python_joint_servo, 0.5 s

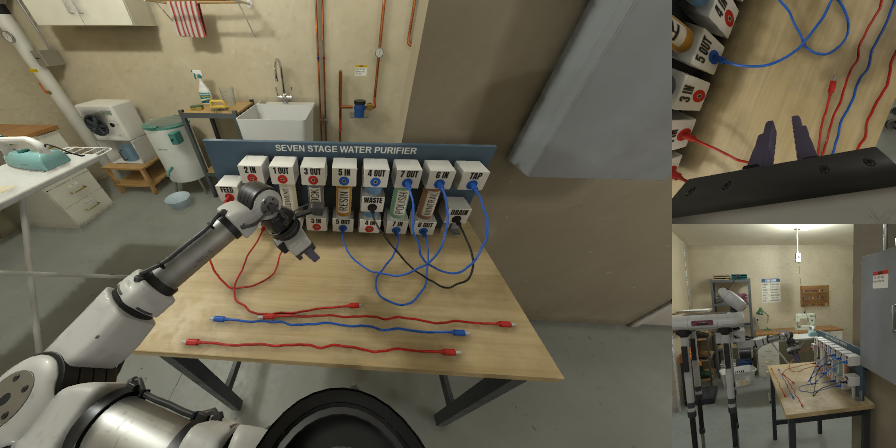R joints -84 85 75 123 -102 -81 18, 655 86 149, 23 -35 -91, -84 -55 0, 23. Torso joints 575. Base. Camera 255 4 596, 76 3 -65, 5 -100 0
arm.servo_j([-1.470, 1.491, 1.311, 2.146, -1.776, -1.414, 0.312])
arm.gripper.move(0.023)
torso.move(0.575)
base.move(0.000, 0.000, 0.000)

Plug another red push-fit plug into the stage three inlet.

arm.servo_j([-1.415, 1.385, 1.483, 2.323, -1.692, -1.370, 0.478])
torso.move(0.574)
